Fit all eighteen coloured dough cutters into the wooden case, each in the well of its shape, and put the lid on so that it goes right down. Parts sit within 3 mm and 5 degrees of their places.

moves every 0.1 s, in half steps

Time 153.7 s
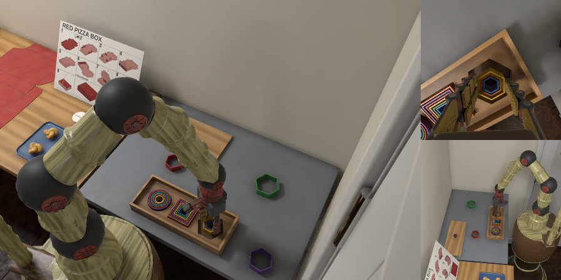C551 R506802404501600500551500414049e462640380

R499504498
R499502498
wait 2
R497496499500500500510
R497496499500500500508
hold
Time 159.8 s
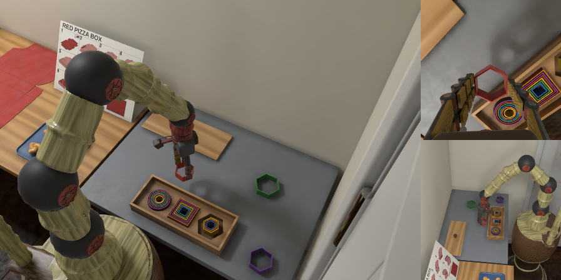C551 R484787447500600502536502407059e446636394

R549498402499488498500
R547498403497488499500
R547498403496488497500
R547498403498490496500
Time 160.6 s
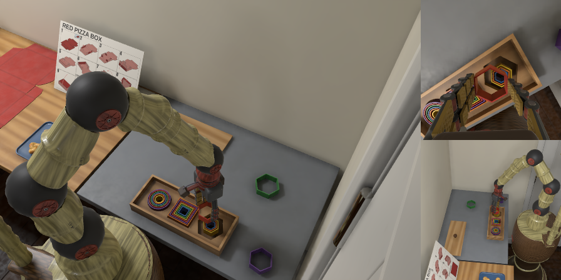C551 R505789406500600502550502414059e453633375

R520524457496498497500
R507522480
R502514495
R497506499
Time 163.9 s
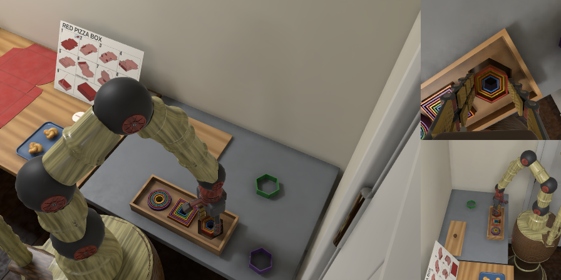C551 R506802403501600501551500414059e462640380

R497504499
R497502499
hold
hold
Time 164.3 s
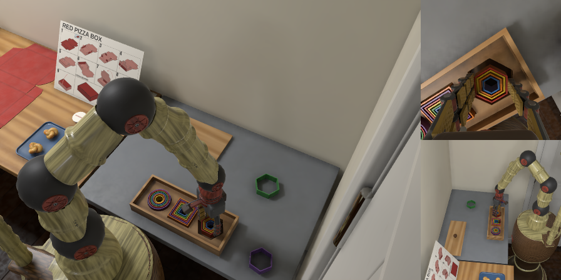C551 R506803404501600501551500414059e463640380

hold
R499496498500500500510
R499496498500500500508
hold
R497498499
hold
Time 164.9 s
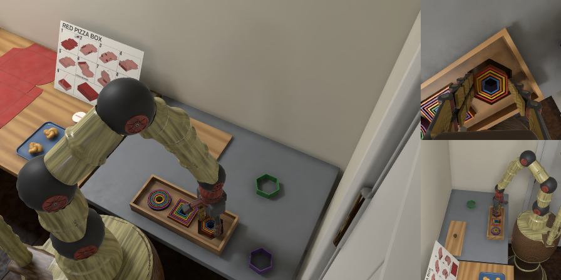C551 R506803403501600501551500414067e463640380

hold
R497486499
R499464498
R512448489
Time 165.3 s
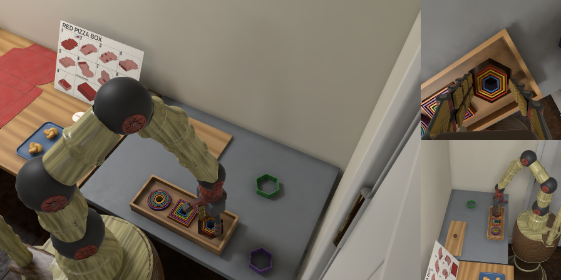C551 R506800404501600501551500414067e461639379

R536446471500504500500
R560458455501508502515
R576476447499510503500
R580490442498508501500
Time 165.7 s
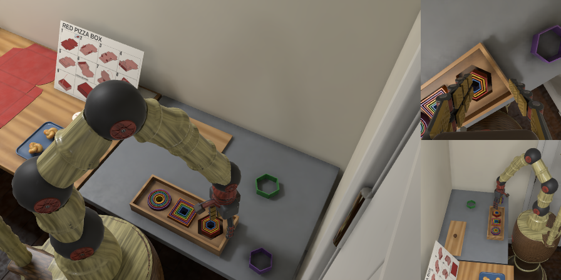C551 R519791394500600501546501411070e464637372

R579498440497508499500
R579498440497510499500
R579498440497510499500
R575504445499508498500
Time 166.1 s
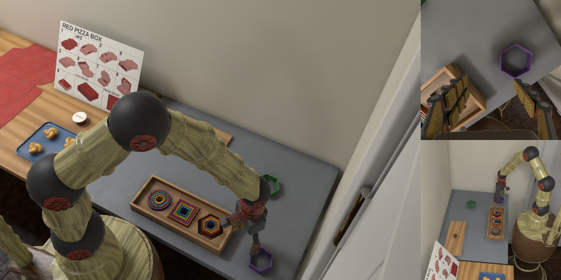C551 R535791383500600501541501409082e471639369

R566512450499506498500
R548520462497504499500
R525526479
R505522493
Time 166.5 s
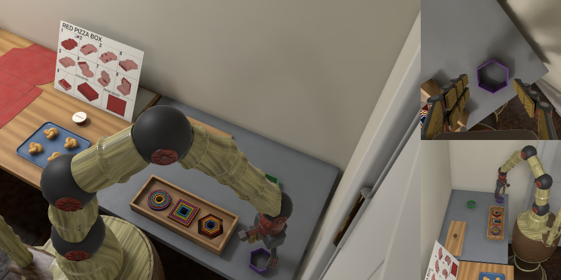C551 R546795375499600500538501407082e481645366

R499510498
hold
hold
R496514497
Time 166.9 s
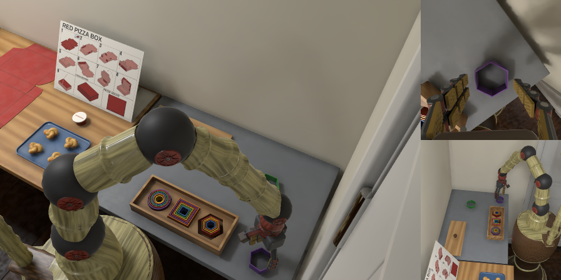C551 R546797375500600500538500407082e482645366

R497532495500502500500
R495538496
R496528497502500499482
R497514499501500497500
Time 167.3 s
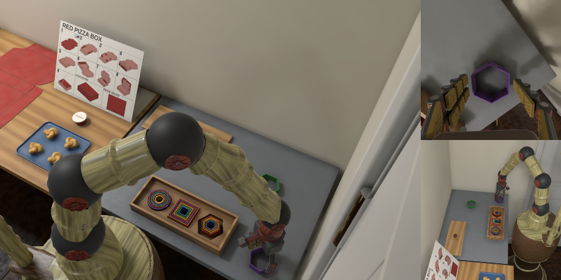C551 R546805374499600500537500407082e486650366

hold
R497498499
hold
hold
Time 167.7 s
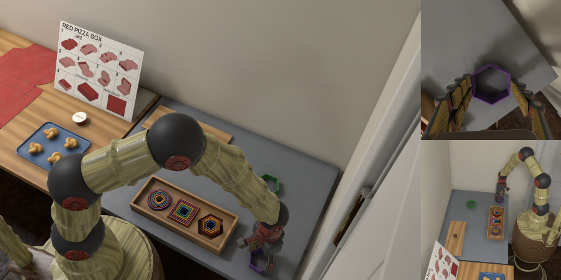C551 R546805374500600500537500407070e486650366

hold
hold
R497476499
R496450500
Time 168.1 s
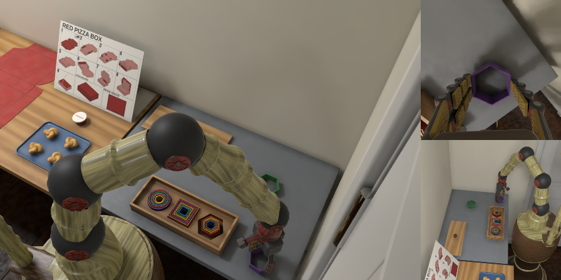C551 R546804374500600500537500407069e485649366

R486426508500498500500
R468420517
R449436535500494500500
R430460550500492500500
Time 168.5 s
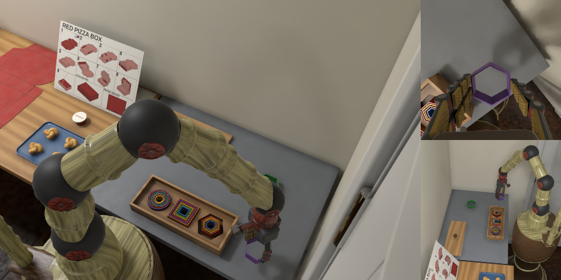C551 R540789378501600500539500408069e473639367

R419482556501490502500
R418492559501490502500
R417498557501490502500
R416498558503490501500
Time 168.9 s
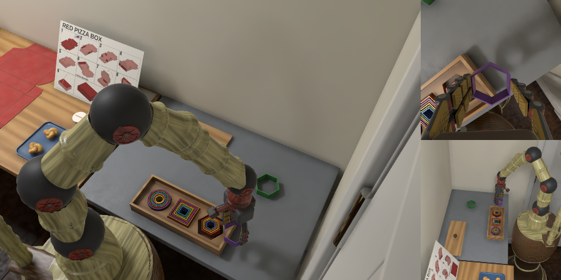C551 R523787391501600499545499411069e461635371

R417502557503492501500
R425506550503492501500
R443516538
R465522524
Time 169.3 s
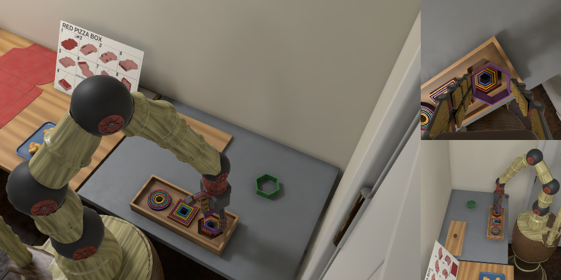C551 R508789402502600500550499413069e454634374

R482522510501498502500
R494514501
R499506498
R499502498
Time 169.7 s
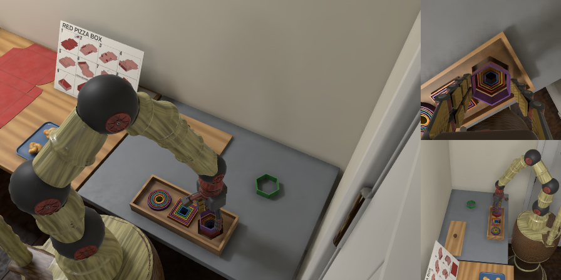C551 R506793404501600501551500414069e456635376

R497500499
hold
hold
hold
hold
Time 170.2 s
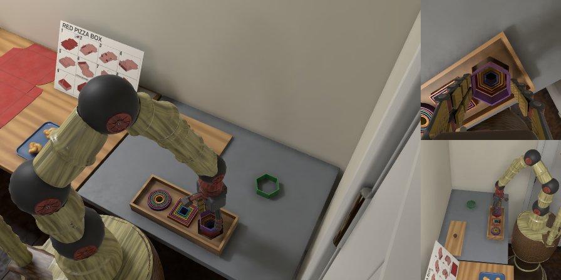C551 R506793404501600501551500414069e456635376

R497500499
R498502496
R498506496
R499508498
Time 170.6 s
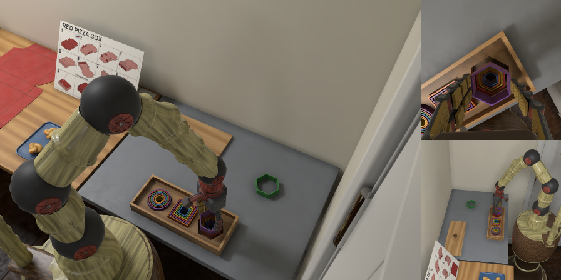C551 R506795403501600501551500414069e457636377

R497508499
R497508499
R497508499
R499508498
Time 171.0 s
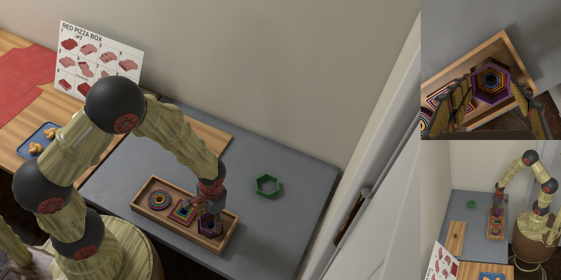C551 R506797403501600500551500414069e459637378

R499506498
R497508499
R497508499
R497508499
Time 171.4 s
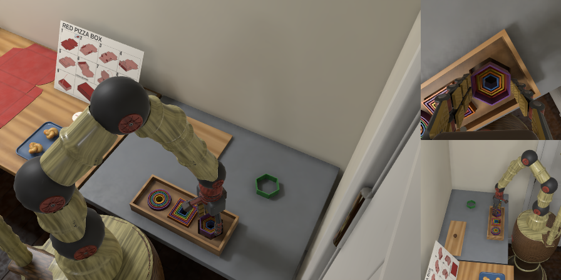C551 R506799403501600500551500414069e460639379

R497508499
R497508499
R499508498
R499508498
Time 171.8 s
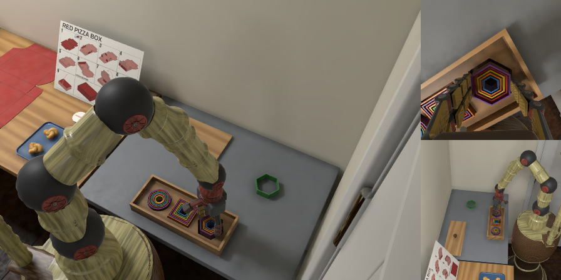C551 R506802403501600500551500414069e463640380

R497506499
R497502499
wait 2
R497498499500500500510
R497498499500500500508
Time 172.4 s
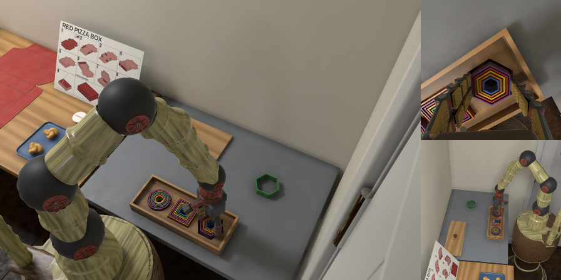C551 R506803404501600500551500414069e463641380

hold
hold
hold
hold
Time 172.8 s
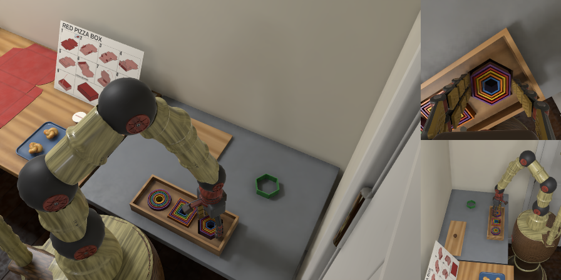C551 R506803404501600500551500414077e463641380

R499494498
R499476498
R500454500
R521444518
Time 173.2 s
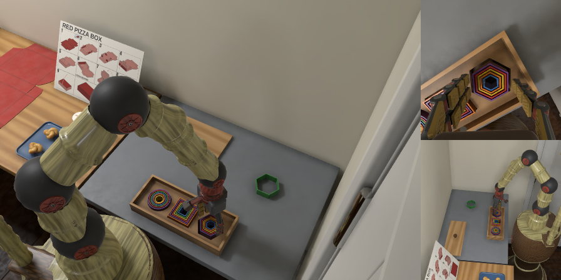C551 R507795405501600501551500414077e459637378

R550448541500500500515
R573464558
R581484565
R582496566
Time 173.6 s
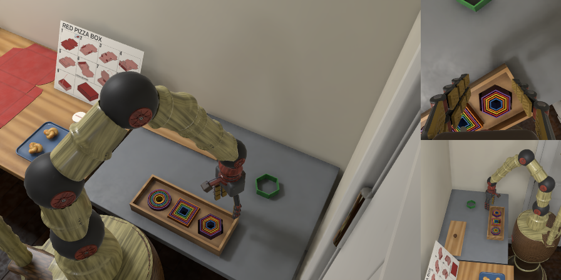C551 R522791417500600500551500414077e464639383

R583496564500498500500
R580496563
R581496565
R581498565
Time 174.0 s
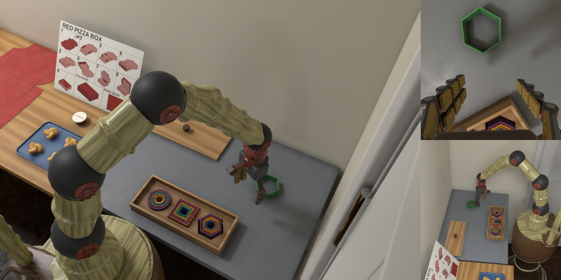C551 R540791431500600500552500414092e476646391

R581498565
R575504561
R567512555
R545522537502500499500
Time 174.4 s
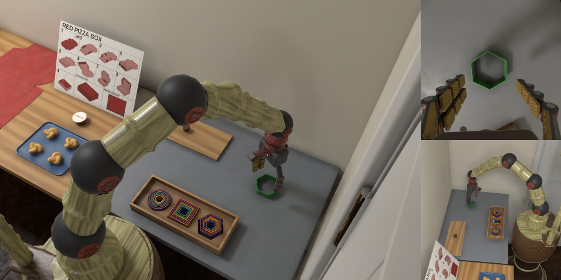C551 R556794444500600500552500414092e487656399

R520528516
R501520502
hold
hold
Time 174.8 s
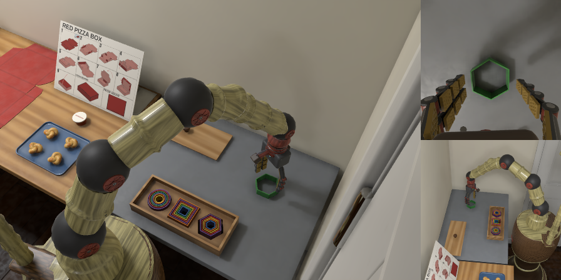C551 R557797445500600500552500414092e490660401

hold
R497516499
R496532500
R493536499
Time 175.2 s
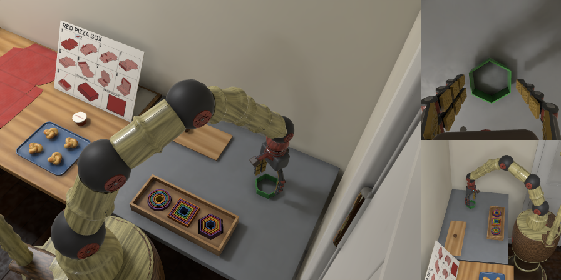C551 R557802445500600500552500414092e491662402

R496524500500500500482
R496514497
R496504497
hold
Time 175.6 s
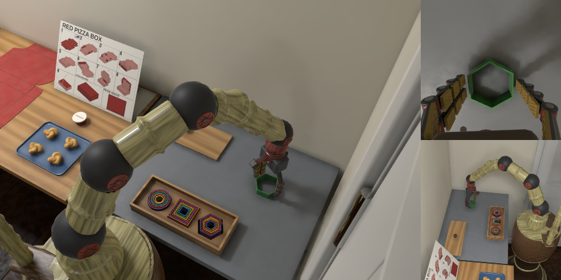C551 R557805445500600500552500414085e492664403

hold
hold
hold
hold
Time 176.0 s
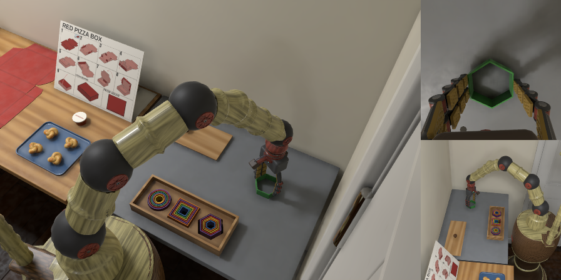C551 R557805445500600500552500414079e492664403

hold
R499472498
R495446496
R483422486
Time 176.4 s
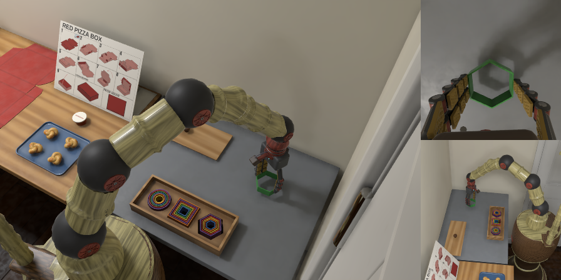C551 R556799444500600500552500414079e490661402

R464418472
R443436454
R423464440
R415486433
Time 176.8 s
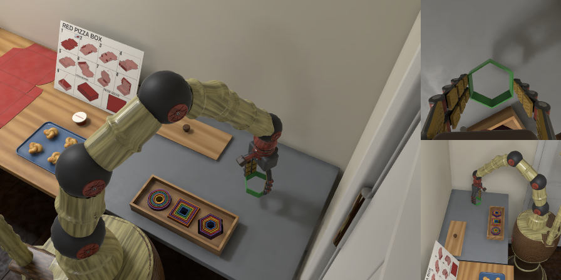C551 R544788434500600501552500414079e479648394

R415494433500502500500
R414498431
R414498431
R414496431
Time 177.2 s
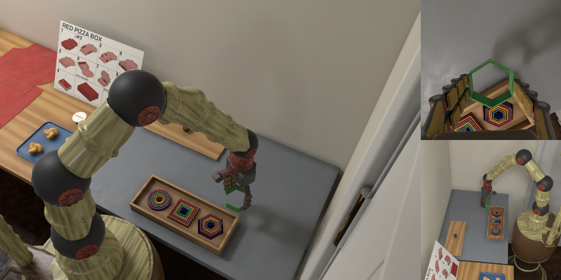C551 R526788419501600501551501414079e467640385

R414498431
R416500435
R421506439
R443514454
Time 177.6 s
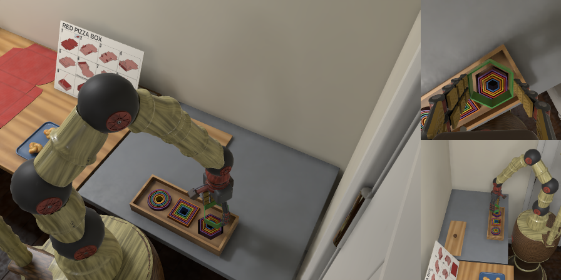C551 R509789406501600501551500414079e456635377

R463522470
R481522486
R495514496
R499506498
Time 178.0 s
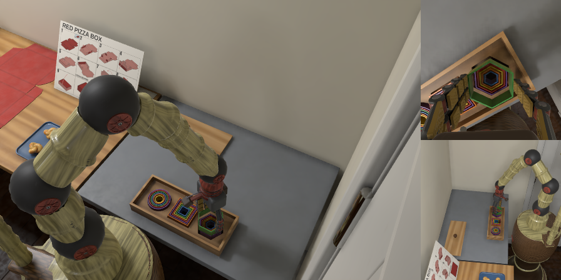C551 R506793404500600500551500414079e456636376

hold
R496498497502502499500
hold
hold
